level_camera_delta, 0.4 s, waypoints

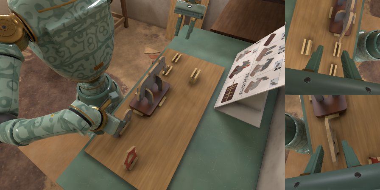R -121 554 294, 27 87 42, 84 0 -54, 40. L 147 442 633, -26 87 -43, -85 1 53, 40. Camera 681, -4 81 59, 100 5 0

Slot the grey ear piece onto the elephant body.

R495539499500500500496 L500500500
